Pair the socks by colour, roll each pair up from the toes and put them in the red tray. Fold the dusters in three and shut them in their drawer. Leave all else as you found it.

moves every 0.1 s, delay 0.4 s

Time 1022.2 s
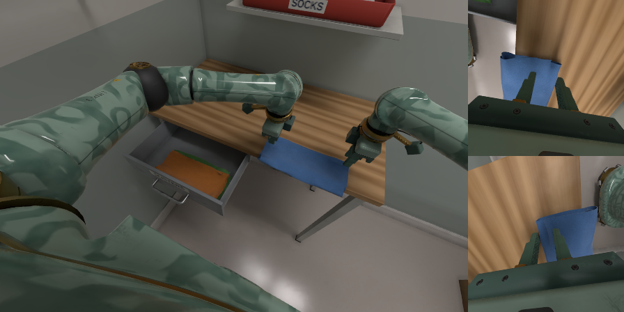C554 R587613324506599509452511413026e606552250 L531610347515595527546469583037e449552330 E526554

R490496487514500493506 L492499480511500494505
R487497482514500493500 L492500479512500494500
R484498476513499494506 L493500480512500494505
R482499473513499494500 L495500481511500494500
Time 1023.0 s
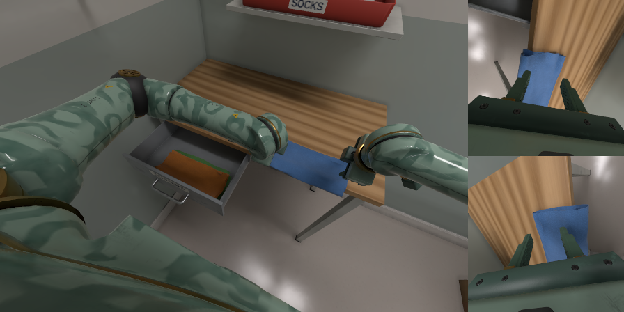C554 R578608313525585546459552425050e615555236 L526608333531577556537437568056e442558329 E526554

R484510484514500493506e490524499 L498512484512500494505e506522490
R486513486514500493500 L498513488511500494500e505519490
R489515489514500493506 L498513492511500494504e504518490
R492516492514500493500 L499513494511500494500e503517490
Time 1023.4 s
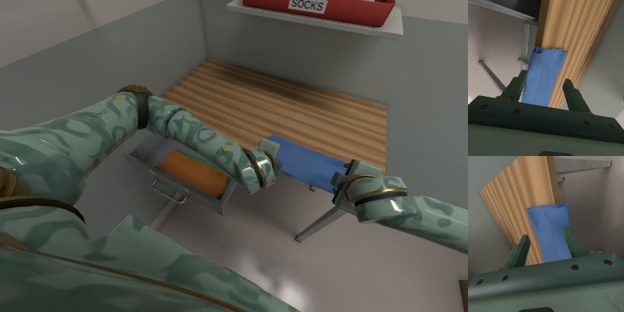C554 R571608303534571562466571438062e613563233 L524611325537564567531423556066e443567325 E526554

R496516495514500493505 L499514497512500494504e503516490
R498516497513500493500 L499514499511500494500e503514491
R499515499512500493500 L500513499510500494500e504512492
R500513502510500494500 L501510502508500495500
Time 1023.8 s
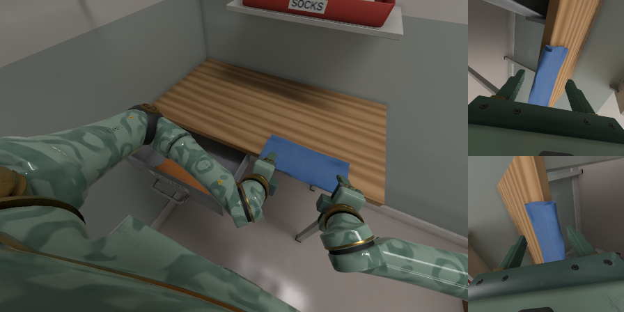C554 R566614298541553574474585454074e609574232 L524616320542548577523412542075e445575321 E526554

R502510505508500496500 L503508506507500497500
R504507508507500497500 L504506508506500498500
R505505509505499498500 L504504509504500498500
R504503506 L503502506
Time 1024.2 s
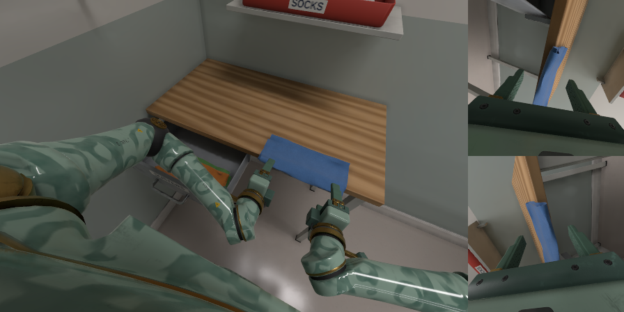C554 R565621297546534582484594470079e604580231 L523622320546532583515405528079e447580318 E526554

R501500502 L501500502
hold
hold
R502500503500501499494 L502499503500500500491
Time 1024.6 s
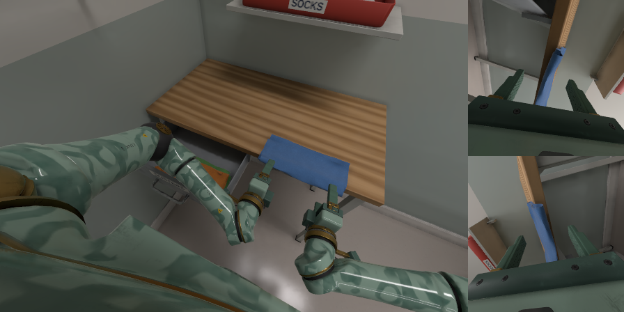C554 R567624300546524585488597479079e603581232 L525624323547524585511403521079e448581317 E526554

R504499506500501499484 L503498506500500500481
R505498509 L505497509
R506497511500500500494 L506497511500500500494
R506498512 L507499512
